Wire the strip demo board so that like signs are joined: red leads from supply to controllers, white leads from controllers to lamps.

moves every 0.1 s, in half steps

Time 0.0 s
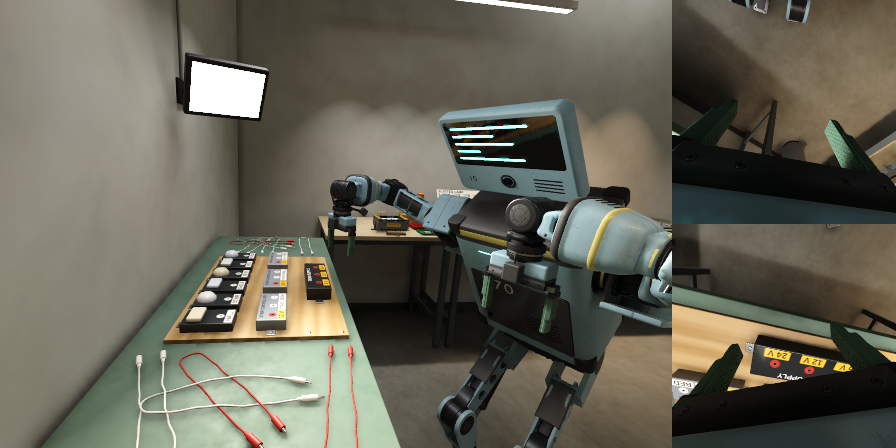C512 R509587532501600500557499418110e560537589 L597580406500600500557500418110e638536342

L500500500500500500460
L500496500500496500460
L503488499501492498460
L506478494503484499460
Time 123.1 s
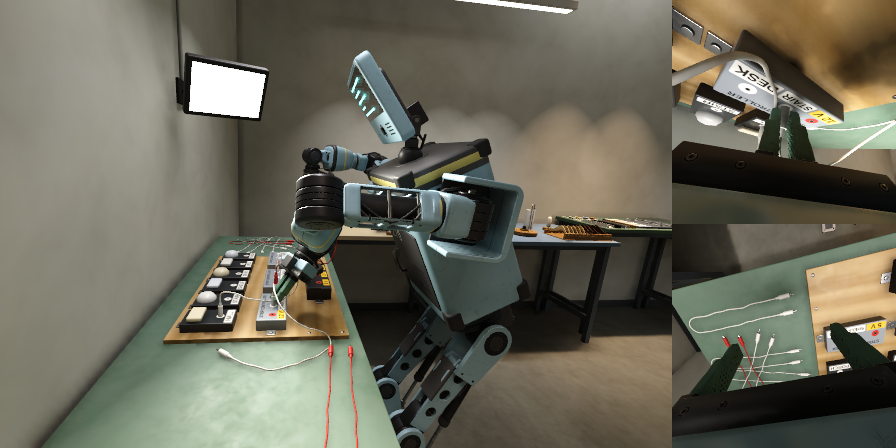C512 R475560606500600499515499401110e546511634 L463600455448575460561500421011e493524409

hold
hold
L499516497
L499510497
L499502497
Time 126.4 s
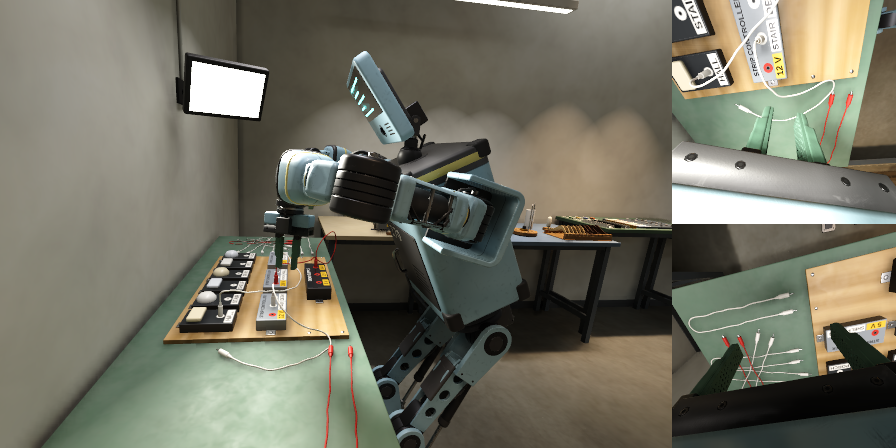C512 R474560606500600499515499401110e546511634 L473570435498600491598500480028e512513376

L487498450535456494500
L486500451537456497500
L484502453537458501500
L482504452536456505500
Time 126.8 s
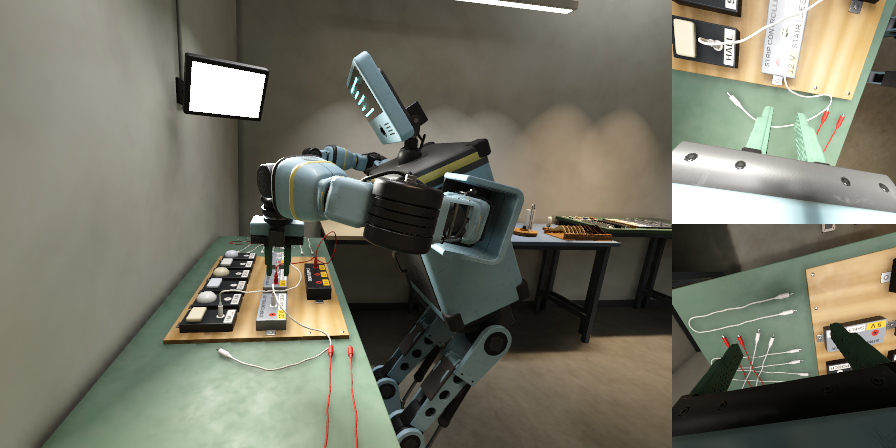C512 R475560606500600499515499401110e546511634 L470570425497598518599501513028e525520363

L479506453536456507500
L479510455537458510500
L476514457536458513500
L475518459534456517500
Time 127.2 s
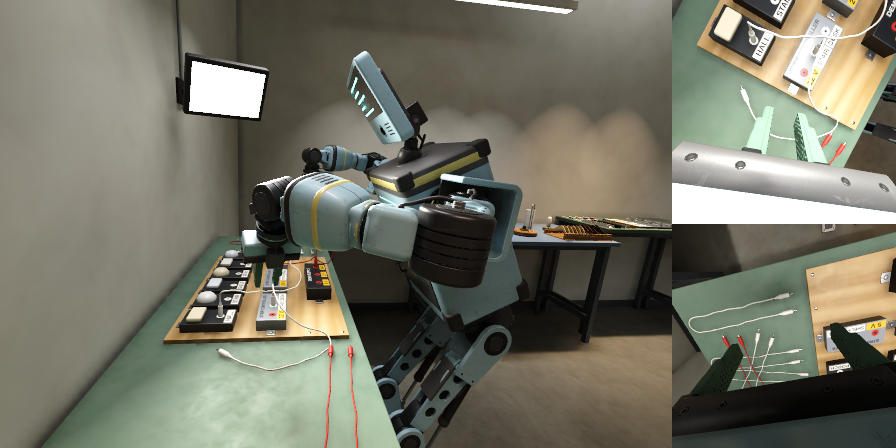C512 R475560606500600499515499401110e546511634 L465572415480590540590501544028e539527353

L474522458532456519500
L472530462531458520500
L471542466528458524500
L472556470526460525500
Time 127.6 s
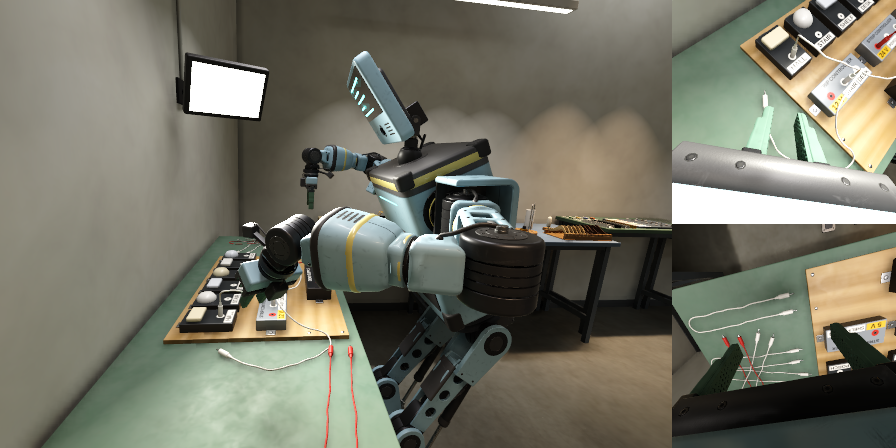C512 R475560606500600499515499401110e546511634 L459580407452574547571501570028e553533348

L473566479522464524500
L480570489514476515500
L486564498506488508500
L491548501e486508504
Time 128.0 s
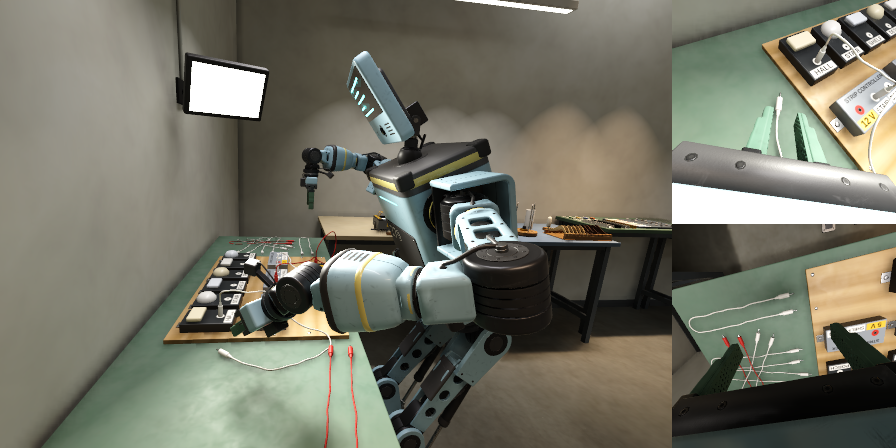C512 R475560606501600499515499401110e546511634 L456594405438565545559500581028e557538348

L495530503
L497512501
hold
hold
hold
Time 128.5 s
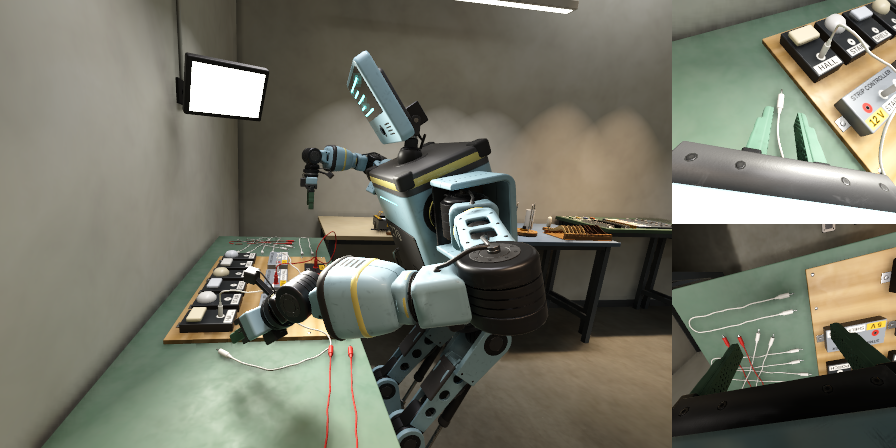C512 R475560606501600499515499401110e546511634 L455597405438565545559501581028e555539348

L490504505
L479510512
L468524521502496501500
L460536527502494501500
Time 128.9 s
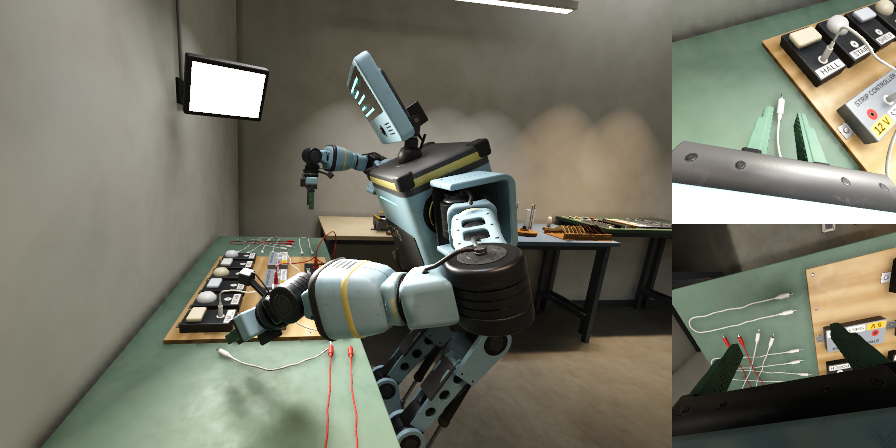C512 R475560606501600499515499401110e546511634 L451599408438564544558501581028e551540349

L460544525
L466548521500498500500
L479544514500498500500
L489538507
